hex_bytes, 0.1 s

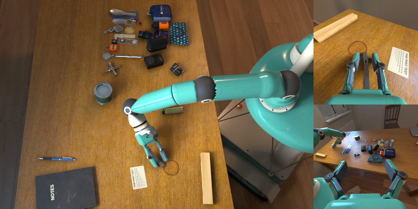R 417 955 1104, -87 31 -38, -36 14 92, 96. L 84 1221 418, 48 50 -72, -83 0 -56, 34. Camera 1239, 5 88 48, 100 -6 0

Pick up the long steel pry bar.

8008008008008008000007F57FF80B800800800FFF
